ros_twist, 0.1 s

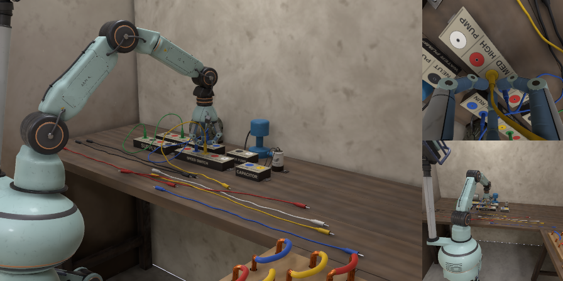R 520 -141 69, 0 1 -100, -34 94 1, 17, tips 0 -16 133, 14 8 133, -14 8 133. Base. Camera -760 -1315 560, 72 64 -26, 66 -75 -1

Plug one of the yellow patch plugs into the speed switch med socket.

twist: {linear: {x: 0.002, y: -0.014, z: -0.009}, angular: {x: 0.00, y: 0.00, z: 0.00}}
gripper: {position: 0.010}
thumb: {thumb_x: 0.000, thumb_y: 0.049, thumb_z: 0.000}
index: {index_x: -0.044, index_y: -0.026, index_z: -0.007}
middle: {middle_x: 0.039, middle_y: -0.018, middle_z: -0.001}
cmd_vel: {linear: {x: 0.000, y: 0.000}, angular: {z: 0.00}}
